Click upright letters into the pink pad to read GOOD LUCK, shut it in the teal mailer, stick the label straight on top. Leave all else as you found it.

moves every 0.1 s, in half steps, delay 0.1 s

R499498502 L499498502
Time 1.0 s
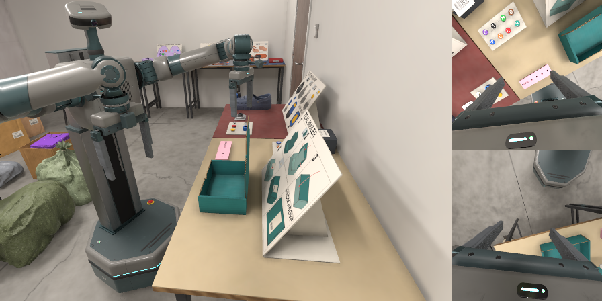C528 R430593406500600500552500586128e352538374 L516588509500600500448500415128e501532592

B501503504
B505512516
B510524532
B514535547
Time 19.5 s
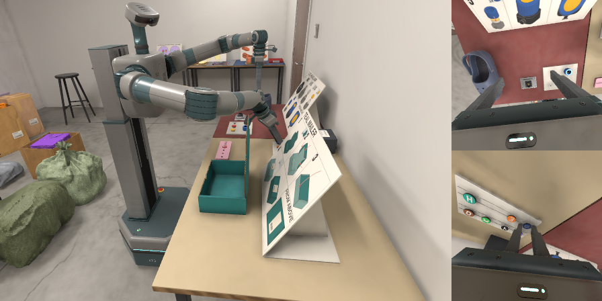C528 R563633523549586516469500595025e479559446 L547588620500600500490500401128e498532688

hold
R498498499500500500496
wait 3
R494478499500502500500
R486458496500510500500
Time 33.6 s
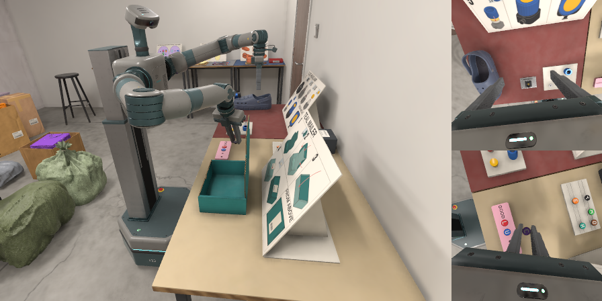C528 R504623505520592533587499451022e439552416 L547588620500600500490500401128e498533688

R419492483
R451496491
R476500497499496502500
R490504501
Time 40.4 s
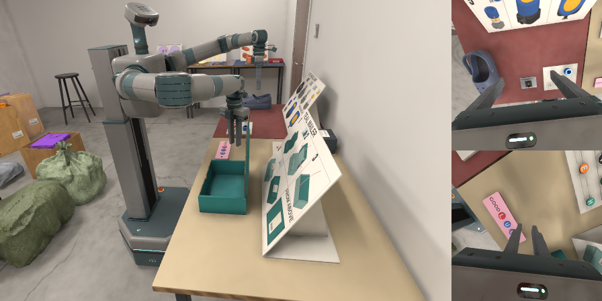C528 R512623501500600500570500429028e462543430 L547588620500600500490500401128e498532688

R677502488501582498500
R676506489499582497500
R676510489499582497500e586516596
R673512490498580496500e590518610
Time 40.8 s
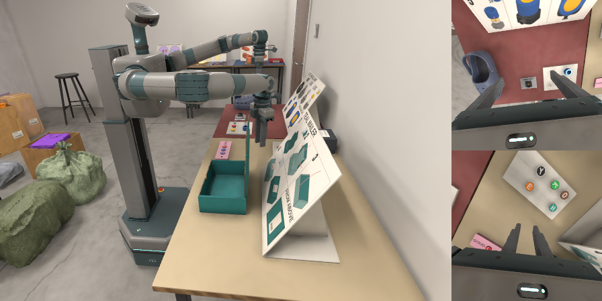C528 R543624499499600501528501404034e478544445 L547588620500600500490500401128e498532688

R662516490498574496500e585522614
R640520490498566496500
R599524493498548496500
R555528494498530496500
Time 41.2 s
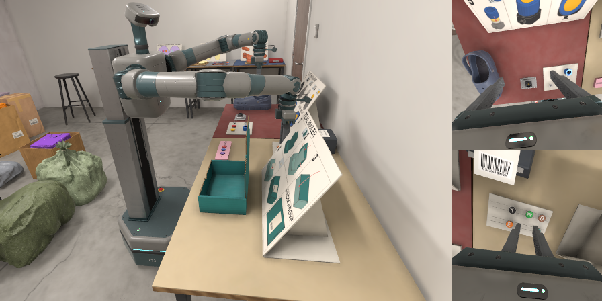C528 R566627497498600501491500400034e489547461 L547588620500600500490500401128e498532688

R523524498
R507520497
hold
R500506500
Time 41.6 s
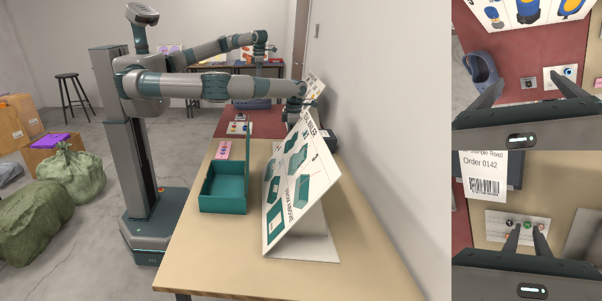C528 R569630497500600500485500401034e491549464 L547588620500600500490500401128e498532688

hold
R497500501
hold
hold
hold
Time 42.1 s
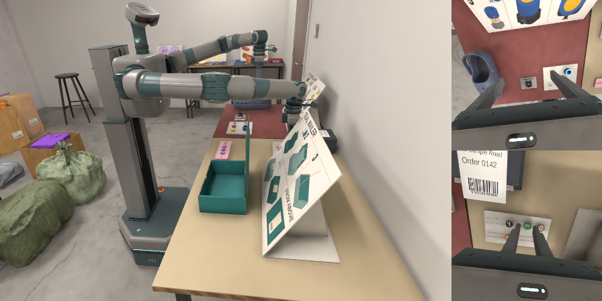C528 R569631497500600500485500401034e491550464 L547588620500600500490500401128e498532688

hold
hold
R497498498
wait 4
R501506498500500500496
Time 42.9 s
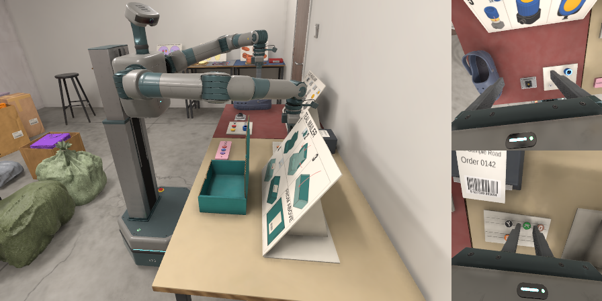C528 R569631497500600500485500401034e491550464 L547588620500600500490500401128e498532688

R504516498
R504522498
R501520498
R498514499
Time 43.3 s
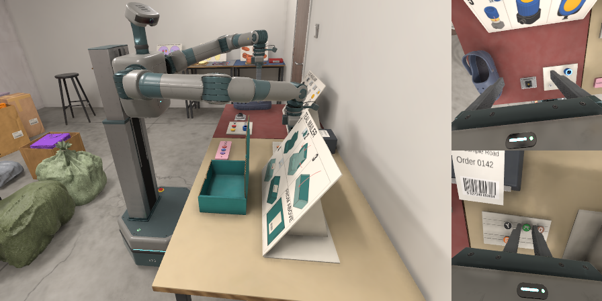C528 R570633496500600500485500401030e491551465 L547588620500600500490500401128e498532688

hold
hold
hold
R498498499500500500496
